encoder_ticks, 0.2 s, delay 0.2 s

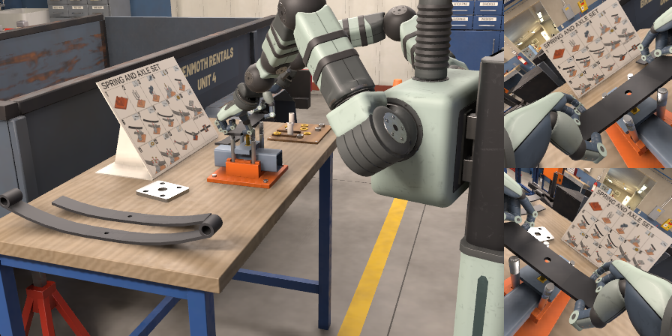R joints 127 39 47 87 32 -18 -39, 604 -185 939, -9 29 -95, 97 24 -2, 24, tips 13 15 91, 13 66 91, 6 38 53, -9 36 47. L joints 144 -12 32 96 24 -8 39, 565 -32 941, 6 -31 -95, -97 -26 2, 24, tips 13 -15 91, 13 -66 91, 5 -37 53, -8 -36 47. Torso joints 634. Base. Camera -358 1155 1388, 56 -76 -34, -81 -58 -3
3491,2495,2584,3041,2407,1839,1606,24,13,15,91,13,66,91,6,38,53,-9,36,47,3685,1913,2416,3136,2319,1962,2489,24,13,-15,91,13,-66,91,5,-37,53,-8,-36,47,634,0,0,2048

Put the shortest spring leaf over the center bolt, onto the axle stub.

3476,2499,2579,3050,2393,1856,1603,9,15,30,86,15,51,87,6,38,53,-9,36,48,3667,1907,2412,3141,2319,1985,2495,9,14,-30,86,15,-50,86,5,-37,53,-8,-37,47,634,0,0,2048
